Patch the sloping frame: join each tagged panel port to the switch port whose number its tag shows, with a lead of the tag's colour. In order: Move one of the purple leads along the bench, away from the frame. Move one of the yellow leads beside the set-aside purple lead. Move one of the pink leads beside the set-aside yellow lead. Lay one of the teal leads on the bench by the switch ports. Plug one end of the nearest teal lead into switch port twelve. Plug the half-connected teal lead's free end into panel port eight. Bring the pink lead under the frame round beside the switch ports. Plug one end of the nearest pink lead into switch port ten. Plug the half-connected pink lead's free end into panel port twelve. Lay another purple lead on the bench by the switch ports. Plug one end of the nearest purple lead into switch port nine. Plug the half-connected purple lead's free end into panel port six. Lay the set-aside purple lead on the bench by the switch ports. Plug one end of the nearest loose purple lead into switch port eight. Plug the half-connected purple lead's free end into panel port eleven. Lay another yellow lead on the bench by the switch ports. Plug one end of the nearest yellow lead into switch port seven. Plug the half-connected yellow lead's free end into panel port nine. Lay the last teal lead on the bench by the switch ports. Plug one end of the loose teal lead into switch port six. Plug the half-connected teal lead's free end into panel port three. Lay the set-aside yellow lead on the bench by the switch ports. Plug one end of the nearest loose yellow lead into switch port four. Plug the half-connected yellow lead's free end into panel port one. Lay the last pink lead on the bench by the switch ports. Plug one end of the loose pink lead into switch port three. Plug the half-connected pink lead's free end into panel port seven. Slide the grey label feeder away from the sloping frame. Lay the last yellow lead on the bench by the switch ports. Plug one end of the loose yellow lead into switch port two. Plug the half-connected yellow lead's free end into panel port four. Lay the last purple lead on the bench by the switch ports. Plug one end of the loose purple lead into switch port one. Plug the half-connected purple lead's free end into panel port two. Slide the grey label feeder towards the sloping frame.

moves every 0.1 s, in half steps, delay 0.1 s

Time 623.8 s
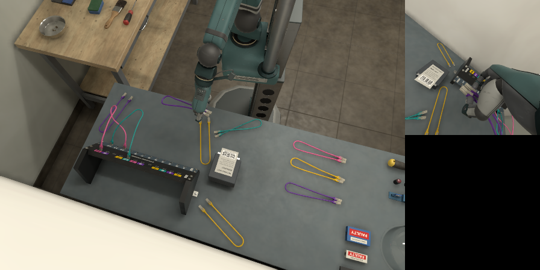C568 R488737369502600505456506411012t517528607i518564608m506545563e533650467

R500498500 B500500461
R502498499 B500500475
B500500489
R502500499
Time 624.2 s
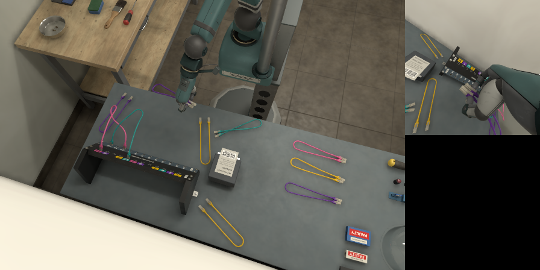C568 R476737377503600505445506417012t517528607i518564608m506545563e533650469

hold
hold
hold
hold
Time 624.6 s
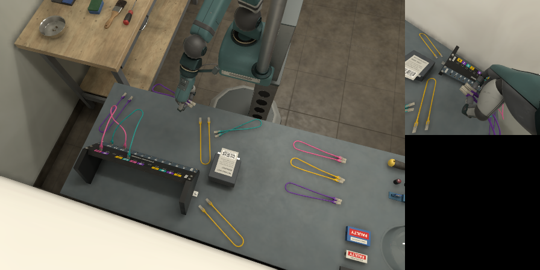C568 R476737377503600505445506417012t517528607i518564608m506545563e533650469

B498500500
B490500501
B476500503
B461500505
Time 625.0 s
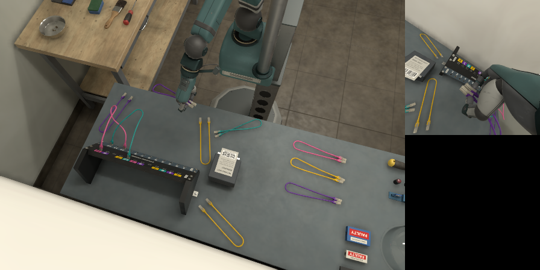C568 R478737377503600505445506417012t517528607i518564608m506545563e534650469

B449500506
B441500507
B438499508
B439499509
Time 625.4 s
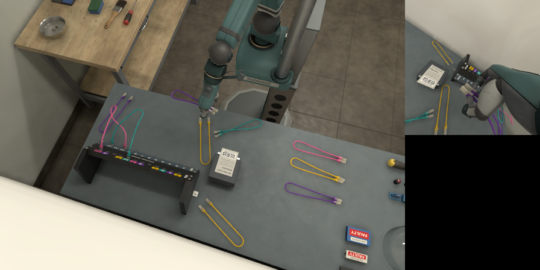C568 R500737368503600505446506416012t517528607i518564608m506545563e552650463

B445500507
B454500504
B466500504
B481500503
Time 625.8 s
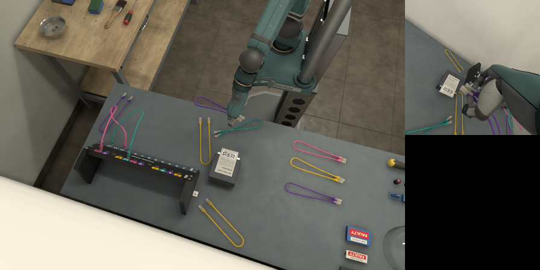C568 R523737361503600505448506415012t517528607i518564608m506545563e575650455

hold
hold
hold
hold
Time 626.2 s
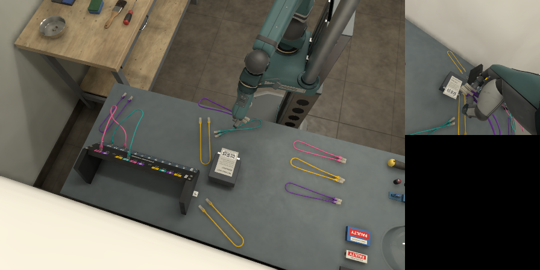C568 R526737360503600505448506415012t517528607i518564608m506545563e579650454

hold
hold
hold
hold
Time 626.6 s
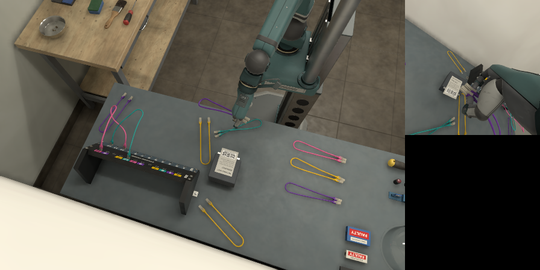C568 R526737360503600505448506415012t517528607i518564608m506545563e579650454

hold
R490502507497506499500
R478504515495512498500
R464506522492520497500
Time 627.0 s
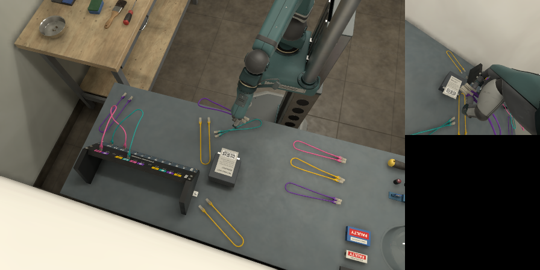C568 R525737360503600504447505415012t517528607i518564608m506545563e579650454

R452510529489528496500
R436514539487536495500
R425516547484540494500
R415518553481546493500
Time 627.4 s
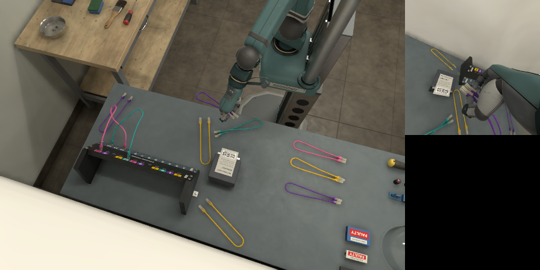C568 R514740366507600494429501429012t517528607i518564608m506545563e578650455

R405520560478552495500
R400522565475554494500
R398522566476552496500
R398522566474550497500
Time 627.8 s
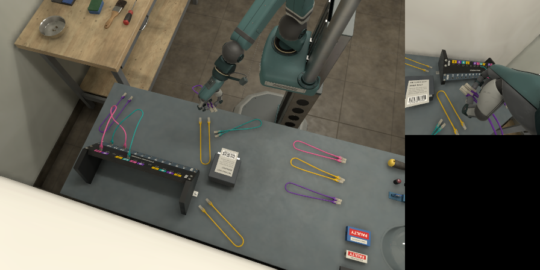C568 R496744376506597476409496459012t517528607i518564608m506545563e575651455

R399524567472550498500
R402524568472548498500
R401524567473546499500
R401524567471546500500
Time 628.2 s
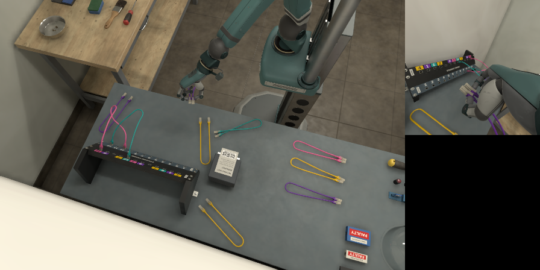C568 R475748388497590457400494494012t517528607i518564608m506545563e568652453

R399524567471544500500
R401524567470542503500
R402526564470540503500
R408538554472536502500
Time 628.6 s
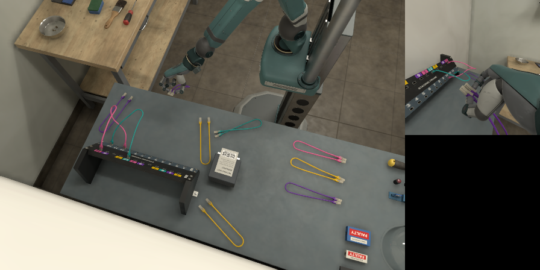C568 R455753399481579442403496526012t517528607i518564608m506545563e556656451

R419552540475528503500
R443574511
R466590485495502503500
R480594467498496501500
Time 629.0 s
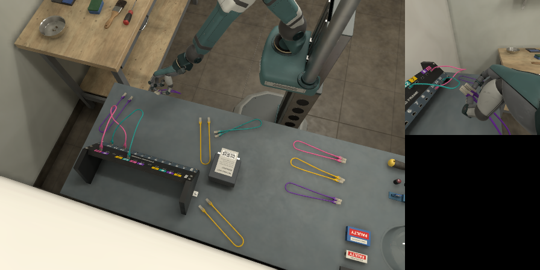C568 R441762404471571435409500541012t517528607i518564608m506545563e541664449

R485592458498494501500
R484586452500494500500
R482580447500492500500
R480574443500492500500
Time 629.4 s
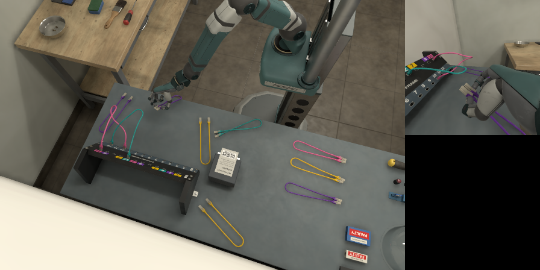C568 R437783394474570434407501537012t517528607i518564608m506545563e528676442

R479570441500492500500
R481568441500492500500
R480568443500492500500
R483562450498494501500
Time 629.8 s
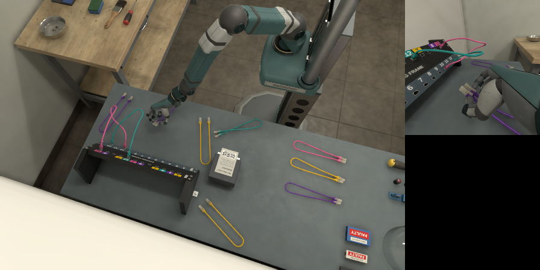C568 R433798382478570432405501531012t517528607i518564608m506545563e520690434

R486554460498496501500
R491544471501496502500
R495534480
R496528486500498500500
